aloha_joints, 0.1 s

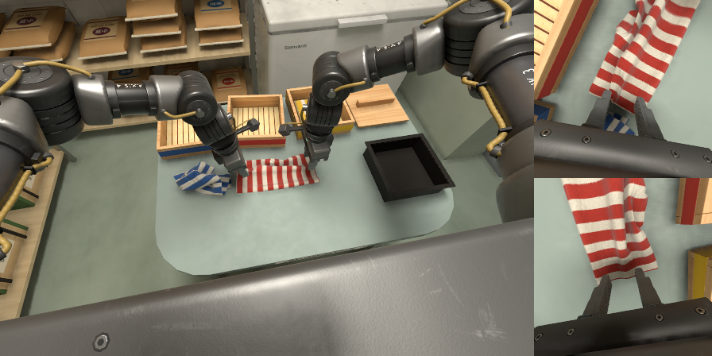R joints 89 26 -121 99 -59 -5 73, 496 -213 58, 0 0 -100, 100 -1 0, 37. L joints 82 6 -109 85 -56 -6 86, 506 -10 59, 3 -24 -97, -99 -14 0, 37. Torso joints 799. Camera 115 -12 677, 48 -9 -87, -18 -98 0
[1.423, 0.102, -1.894, 1.484, -0.978, -0.101, 1.504, 0.33, 1.556, 0.447, -2.104, 1.729, -1.038, -0.095, 1.271, 0.34, 0.799]

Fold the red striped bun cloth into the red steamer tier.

[1.448, 0.084, -1.878, 1.468, -1.042, -0.090, 1.593, 0.33, 1.577, 0.455, -2.085, 1.709, -1.061, -0.063, 1.324, 0.34, 0.799]
